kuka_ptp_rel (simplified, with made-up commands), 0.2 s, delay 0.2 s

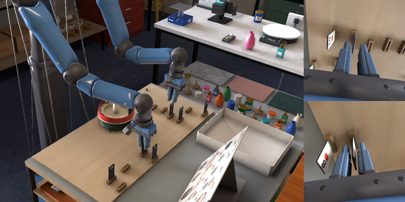R joints -10 32 59 6 -90 -80, 611 -99 69, 0 10 -99, -100 -1 0, 18. L joints 2 18 90 6 -108 90, 540 209 122, 1 -10 -99, -100 0 -1, 18. Torso joints 830. Base. Camera 1314 -1081 1066, -48 69 -54, 80 60 6

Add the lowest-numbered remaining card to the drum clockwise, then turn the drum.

R: GRIP(0.3)
